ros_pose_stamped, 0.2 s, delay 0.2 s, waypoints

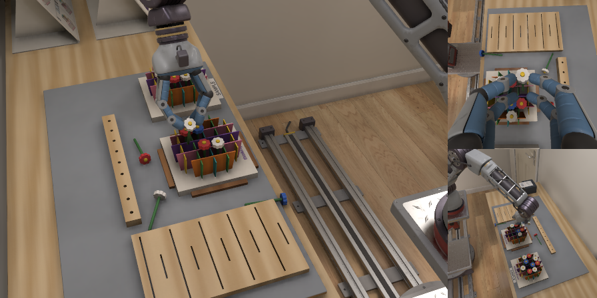R 700 -375 159, 0 50 -87, 100 0 -1, 19, tips 19 -17 147, 18 18 147, -18 15 146, -18 -15 146. Base. Camera 862 333 777, -23 -68 -70, -95 32 0
pose: {position: {x: 0.6996, y: -0.3746, z: 0.1586}, orientation: {x: -0.685, y: -0.682, z: -0.179, w: 0.183}}
gripper: {position: 0.0188}
thumb: {thumb_x: 0.0187, thumb_y: -0.0166, thumb_z: 0.1469}
index: {index_x: 0.0184, index_y: 0.0182, index_z: 0.1470}
middle: {middle_x: -0.0184, middle_y: 0.0146, middle_z: 0.1459}
ring: {ring_x: -0.0184, ring_y: -0.0155, ring_z: 0.1457}
base: {forward: 0.0000, left: 0.0000, turn_left: 0.000}

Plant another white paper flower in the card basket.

pose: {position: {x: 0.6980, y: -0.3793, z: 0.1486}, orientation: {x: -0.685, y: -0.682, z: -0.179, w: 0.183}}
gripper: {position: 0.0038}
thumb: {thumb_x: 0.0187, thumb_y: -0.0148, thumb_z: 0.1463}
index: {index_x: 0.0184, index_y: 0.0152, index_z: 0.1455}
middle: {middle_x: -0.0184, middle_y: 0.0147, middle_z: 0.1458}
base: {forward: 0.0000, left: 0.0007, turn_left: 0.000}
